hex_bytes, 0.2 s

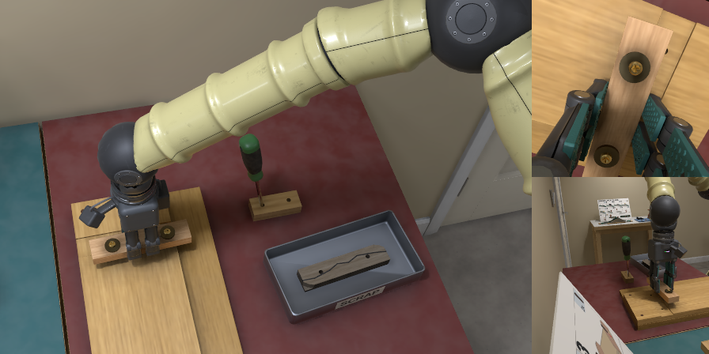R -123 1016 573, -1 100 1, -30 -1 95, 36. Base. Camera 1099, 7 82 57, 100 -8 0

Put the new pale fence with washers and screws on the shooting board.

8687E081C7FB7F087CC0C800800800
